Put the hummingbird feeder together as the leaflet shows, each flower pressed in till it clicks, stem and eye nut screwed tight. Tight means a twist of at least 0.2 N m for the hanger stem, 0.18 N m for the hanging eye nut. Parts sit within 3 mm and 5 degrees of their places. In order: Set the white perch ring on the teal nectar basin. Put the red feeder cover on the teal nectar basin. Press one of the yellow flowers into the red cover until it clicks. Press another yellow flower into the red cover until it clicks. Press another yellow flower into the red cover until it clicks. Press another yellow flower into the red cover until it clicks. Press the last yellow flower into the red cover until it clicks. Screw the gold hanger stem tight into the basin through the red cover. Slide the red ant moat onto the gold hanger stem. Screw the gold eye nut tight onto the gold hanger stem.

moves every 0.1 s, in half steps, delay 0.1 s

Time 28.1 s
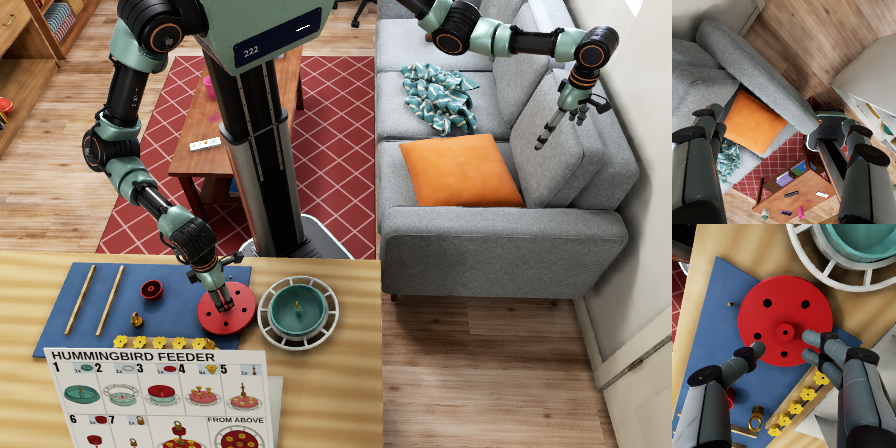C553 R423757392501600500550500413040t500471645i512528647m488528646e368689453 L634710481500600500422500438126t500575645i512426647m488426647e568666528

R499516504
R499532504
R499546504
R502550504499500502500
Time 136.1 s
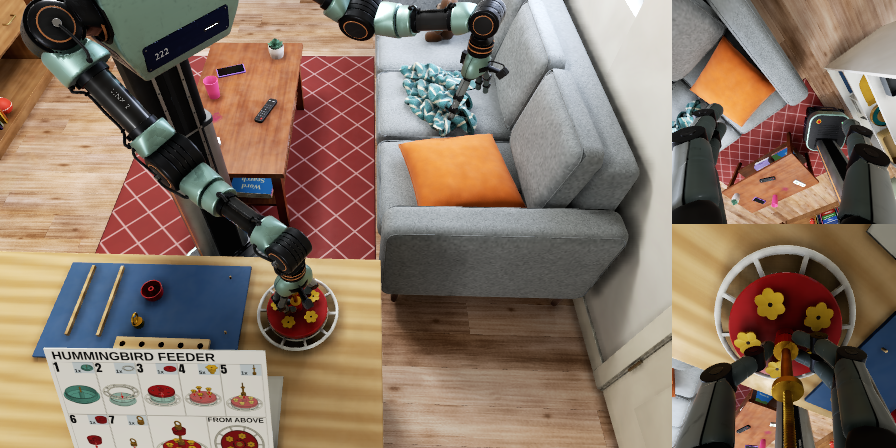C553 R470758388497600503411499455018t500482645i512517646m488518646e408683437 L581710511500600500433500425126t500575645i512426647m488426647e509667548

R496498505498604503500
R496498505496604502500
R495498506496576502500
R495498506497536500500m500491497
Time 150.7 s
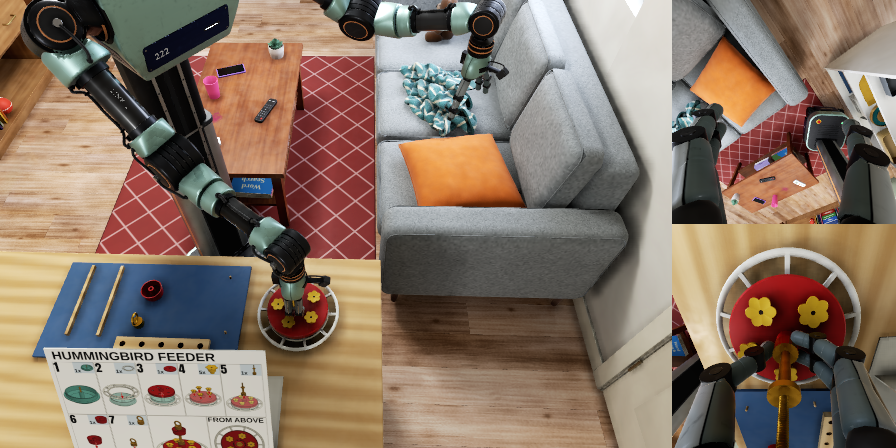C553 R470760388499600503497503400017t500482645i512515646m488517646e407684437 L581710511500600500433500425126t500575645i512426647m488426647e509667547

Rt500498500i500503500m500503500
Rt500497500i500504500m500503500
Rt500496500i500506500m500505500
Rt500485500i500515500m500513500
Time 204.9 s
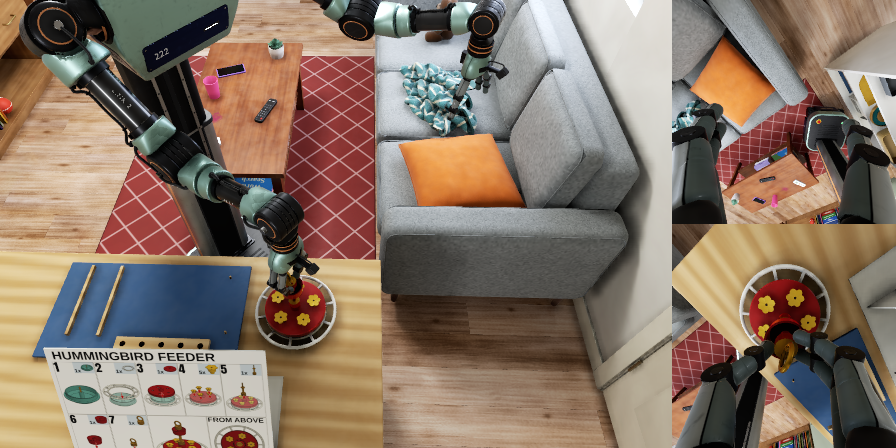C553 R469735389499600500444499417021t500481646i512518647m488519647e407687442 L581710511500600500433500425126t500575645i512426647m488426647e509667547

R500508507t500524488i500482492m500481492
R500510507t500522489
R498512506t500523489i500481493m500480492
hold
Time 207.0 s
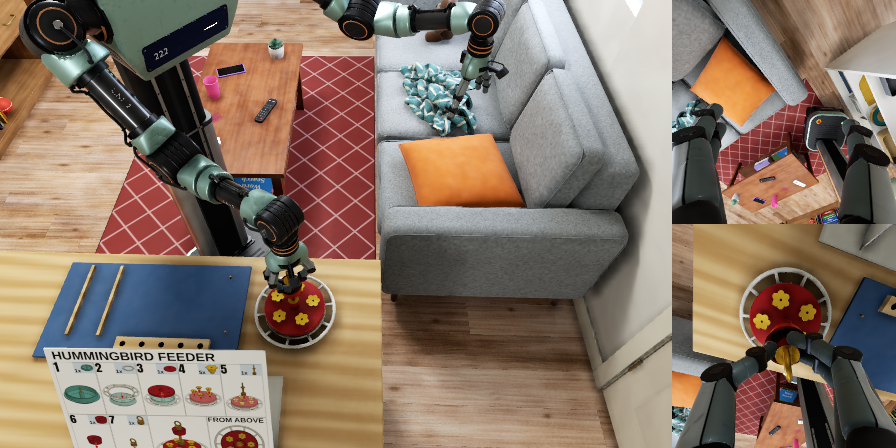C553 R469736388499600499405499469014t500485644i512511644m488521646e407686442 L581709511500600500434500425126t500575645i512426647m488426647e509667547

R499510512502518501500
R500512510501526498500
R501512508501540498500t500520490i500494498m500473489
R501510508500552500500
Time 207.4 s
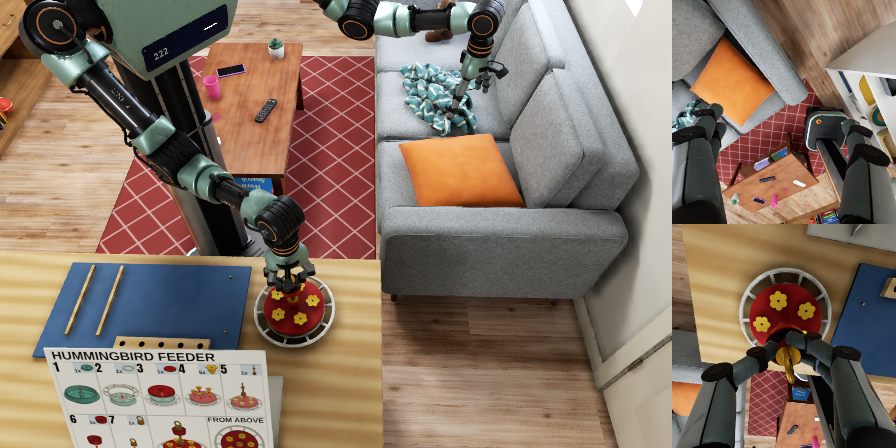C553 R469737389499600500401499485013t500486643i512509643m488522646e407686442 L581709511500600500434500425126t500575645i512426647m488426647e509667547

R501510508500554500500i500497499m500471488
R500510507498554499500
R498510506498554499500i500500501m500470488
R498510506498544499500t500516492i500493497m500472489
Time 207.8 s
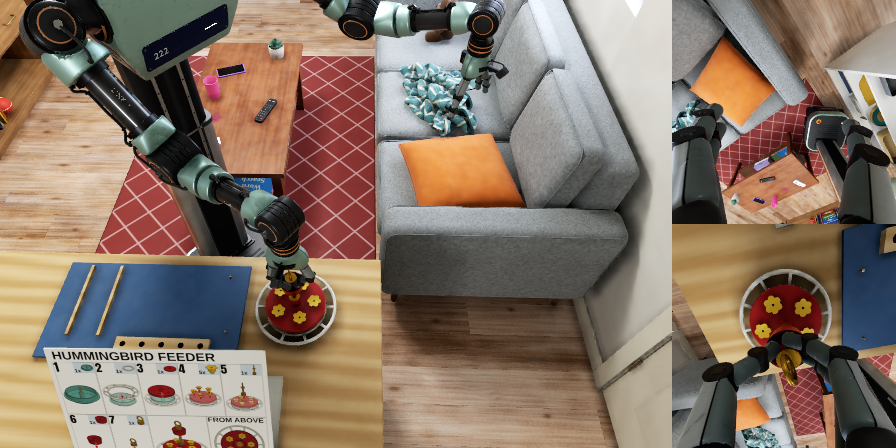C553 R469737389499600500403499523010t500487643i512506642m488522646e407686442 L581710511500600500434500425126t500575645i512426647m488426647e509667547

R499508504
R499508504500508500500
R499500504500496500500
hold
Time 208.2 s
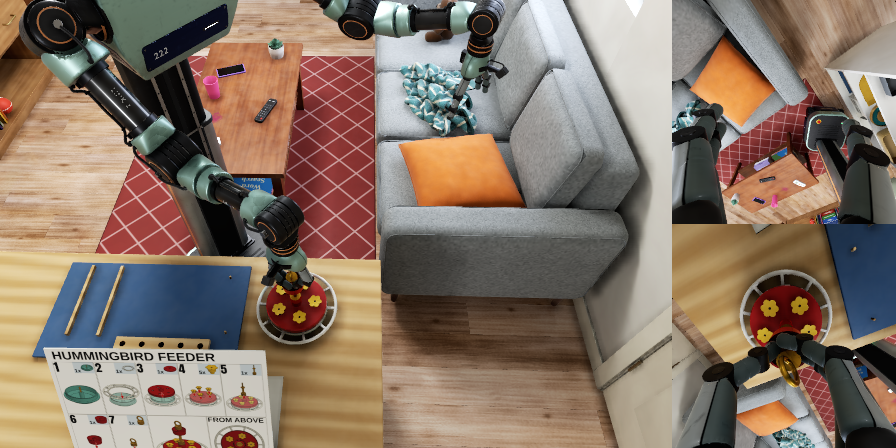C553 R469737389499600500409499541006t500488643i512500640m488523646e406686442 L581709511500600500434500425126t500575645i512426647m488426647e509667547

Rt500517492m500470488 L498502503
hold
hold
Rt500509497m500484496
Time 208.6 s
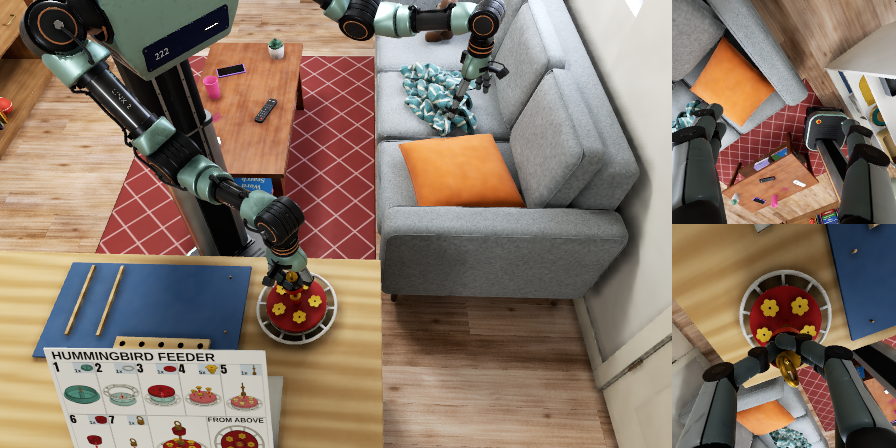C553 R469737389499600500408499539006t500488643i512499640m488522646e406687442 L581709511500600500433500425126t500575645i512426647m488426647e509667547

Rt500500499m500500501
Rt500499500i500502500m500501500
Rt500497500i500503501m500502500
Rt500496500i500505501m500504500
Rt500490501i500515503m500508500
Rt500486502i500520505m500509500
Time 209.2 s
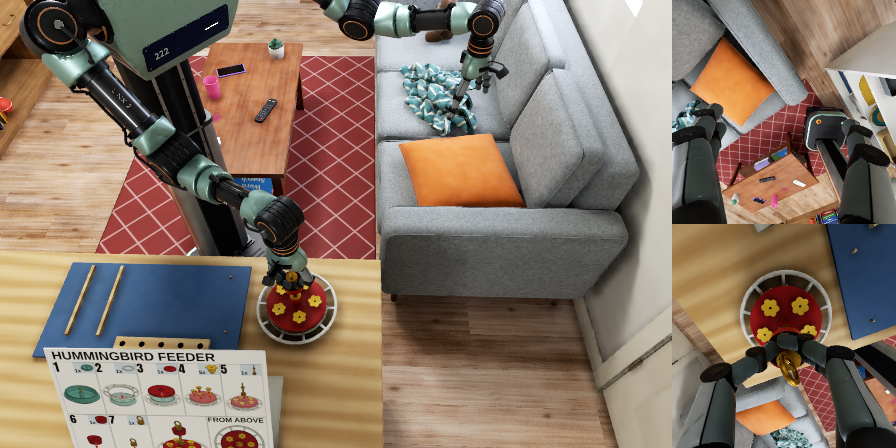C553 R469737389499600500408499539011t500485643i512502640m488525647e406687442 L581709511500600500434500425126t500575645i512426647m488426647e509667547

Rt500485503i500519505m500510500
R497504510i500513503m500510500
R497502515t500498501i500508502m500510501
R496504519i500508502m500510501
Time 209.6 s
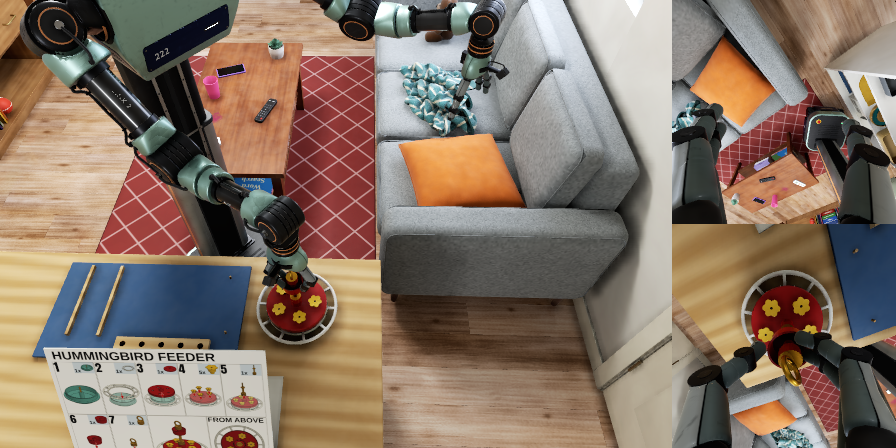C553 R469737389499600500408499539037t500470645i512521645m488529646e406687442 L581710511500600500433500425126t500575645i512426647m488426647e509667547

R495506521500496500500i500507502
R497504515500478500500m500502501
R497502510500458500500t500501500i500506502m500493500
R500502507500448500500i500506502m500490500
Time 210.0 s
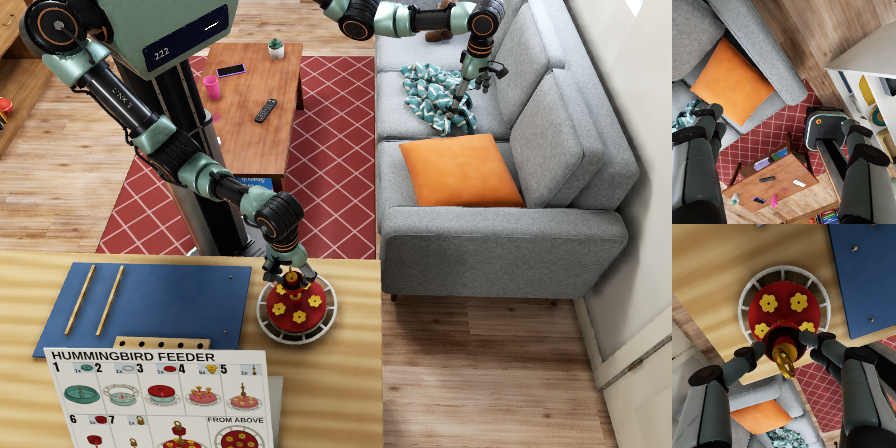C553 R469736391499600500406499533043t500471646i512524646m488537647e406687444 L581709511500600500434500425126t500575645i512426647m488426647e509667547

R499502504500448500500i500505502
R499498504500448500500i500500499m500495500
R498496506500446500500i500498499
R498498506500446500500i500497499 L497502508
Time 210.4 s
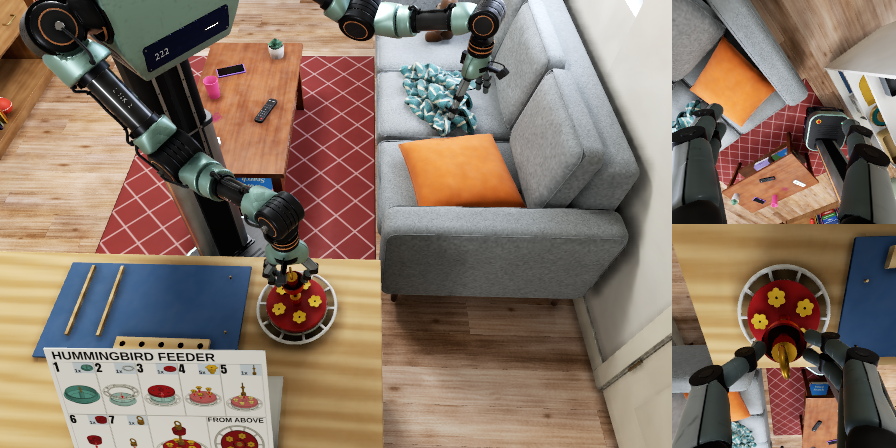C553 R469736391499600500400499496040t500472646i512530648m488528647e406688444 L581710511500600500433500425126t500575645i512426647m488426647e509667547

R498498506500448500500
R498498506500448500500
R500498507500446500500
R500498507500448500500
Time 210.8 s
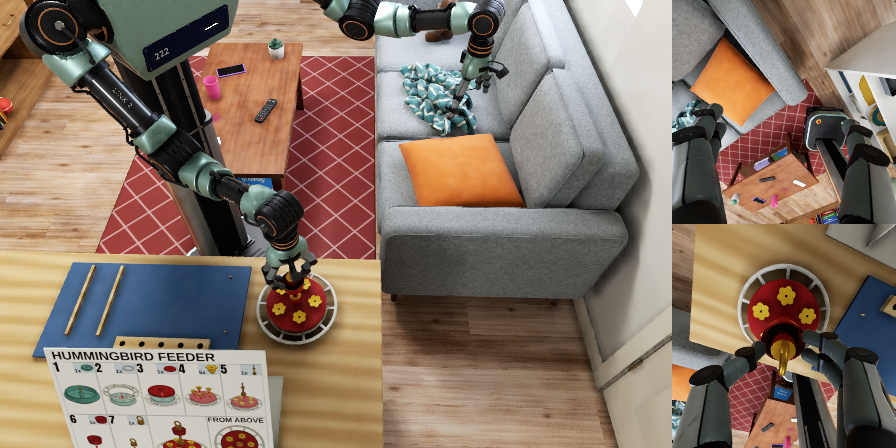C553 R469736392499600500410499457038t500472646i512527647m488527647e406688444 L581709511500600500433500425126t500575645i512426647m488426647e509667547

R498496506500448500500
R498496506500448500500
R498498506500450500500
R499498504500468500500
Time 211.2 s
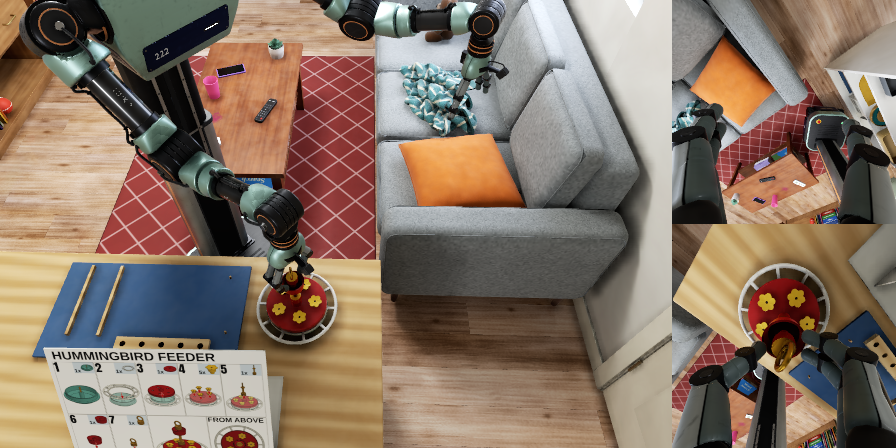C553 R469735392499600500433500426038t500472646i512527647m488527647e406688445 L581709511500600500434500425126t500575645i512426647m488426647e509667547

R499500504
hold
hold
hold
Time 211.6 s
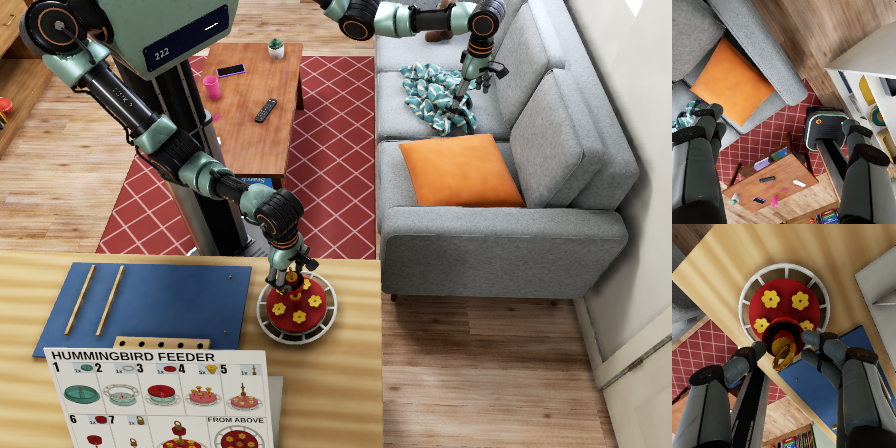C553 R469735392499600500443500418038t500472646i512527647m488527647e406688445 L581709511500600500433500425126t500575645i512426647m488426647e509667547

hold
R498500506
hold
R498500506
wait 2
Rt500504500i500496500m500496500
Rt500512500i500488500m500488500
Rt500512500i500488500m500488500
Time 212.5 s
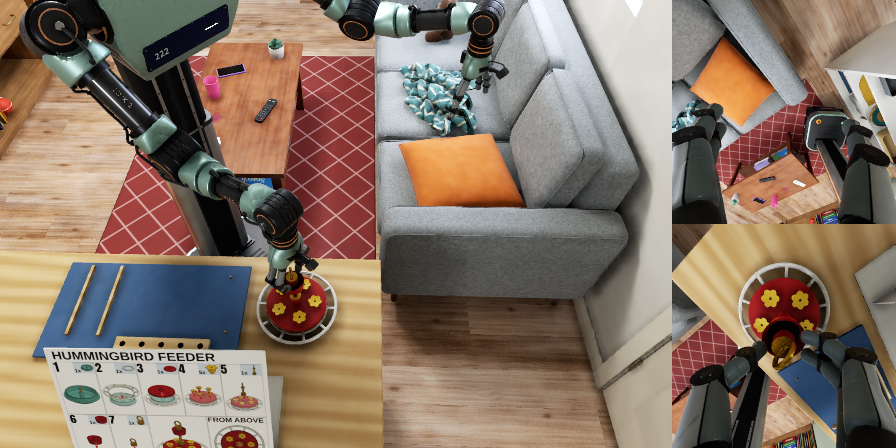C553 R469735392499600500443500418034t500474646i512525647m488525647e406688445 L581709511500600500434500425126t500575645i512426647m488426647e509667547

Rt500512500i500488500m500488500
Rt500505497i500498498m500498498
R498502503t500514493i500490495m500493496
R498506503t500523487i500483491m500486492
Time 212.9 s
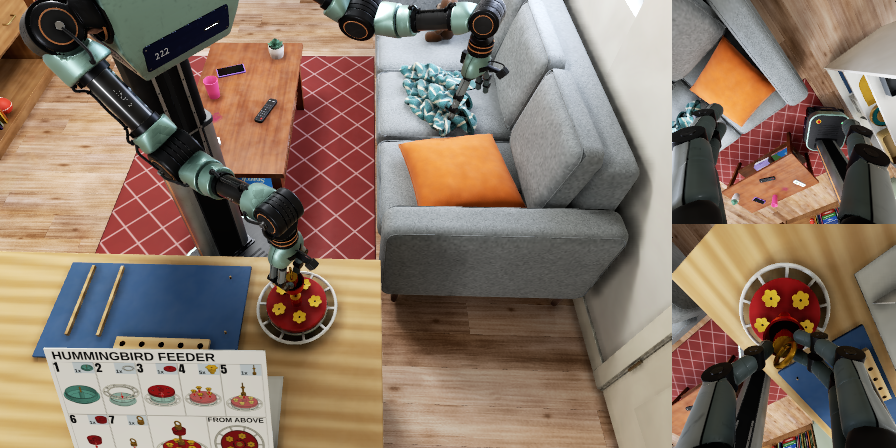C553 R469735392499600501443500418020t500481646i512518647m488516647e406688445 L581709511500600500434500425126t500575645i512426647m488426647e509667547

R498506503t500524488i500482492m500485493
R498508503t500525488i500480492m500484494
R498510503
hold
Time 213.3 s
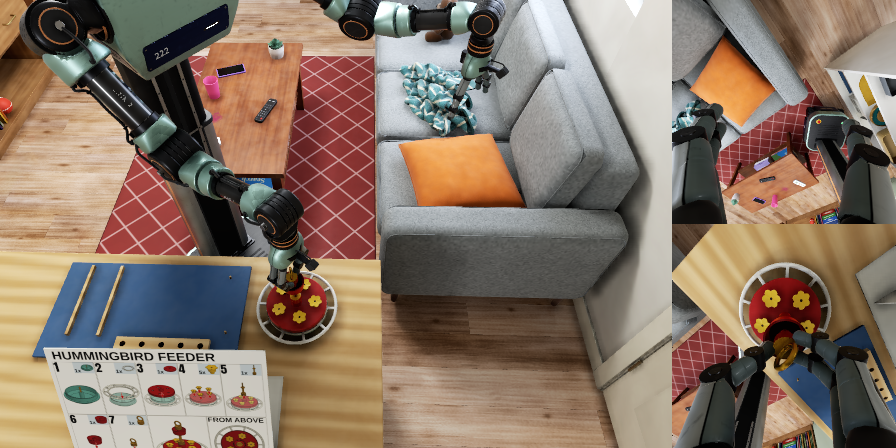C553 R469736392499600500443500418016t500483645i512518646m488514645e406688445 L581709511500600500434500425126t500575645i512426647m488426647e509667547

hold
R498510503499504502500
R498510503499522502500
R499510502500542500500
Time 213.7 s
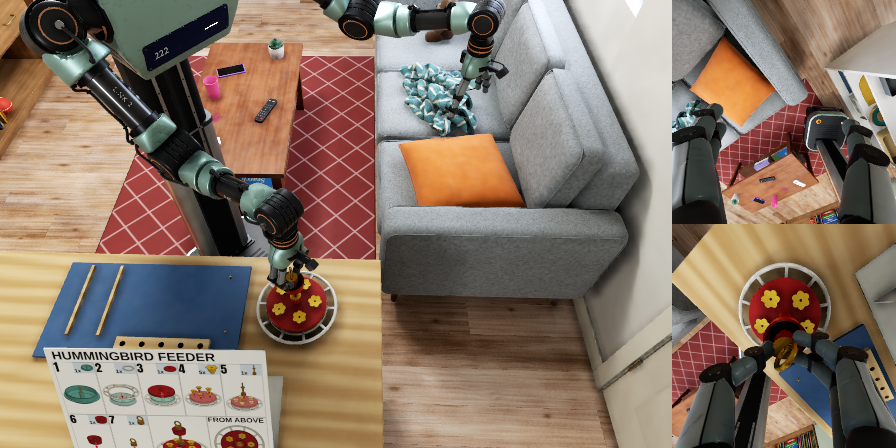C553 R469736392499600500441499419016t500483645i512518646m488514645e406688445 L581709511500600500434500425126t500575645i512426647m488426647e509667547

R497510500500552500500
R497510500499552502500
R498510503499540502500
R498500506500486500500 L498502503
